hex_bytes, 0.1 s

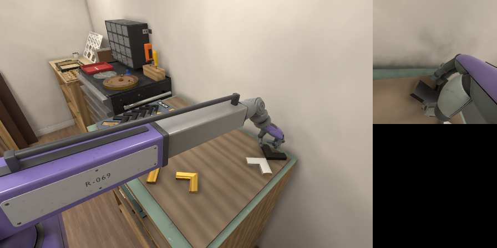R 372 541 627, 1 100 0, 100 -1 -4, 44, tips 15 18 122, 23 77 123, 6 77 123, -8 32 78, -19 33 70. Base. Camera 590, 0 57 82, 100 -1 0

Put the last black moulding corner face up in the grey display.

80080484C800800800867800800800800800800800800800800800800800800800800800800
